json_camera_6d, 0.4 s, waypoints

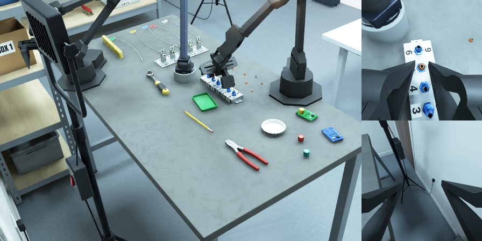R -551 -210 1614, 8 96 -28, -100 7 -5, 66. L 138 -188 1750, -12 34 93, 94 -27 22, 22. Camera 957, -8 -80 -60
{"right": {"position": [-0.551, -0.210, 1.614], "rotation": [0.027, -0.283, -0.959, -0.996, 0.071, -0.049], "gripper": 0.066}, "left": {"position": [0.138, -0.188, 1.750], "rotation": [-0.324, -0.903, 0.283, 0.938, -0.267, 0.221], "gripper": 0.022}}

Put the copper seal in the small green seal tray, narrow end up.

{"right": {"position": [-0.551, -0.210, 1.614], "rotation": [0.027, -0.283, -0.959, -0.996, 0.069, -0.049], "gripper": 0.066}, "left": {"position": [0.138, -0.188, 1.751], "rotation": [-0.325, -0.902, 0.284, 0.938, -0.268, 0.221], "gripper": 0.018}}
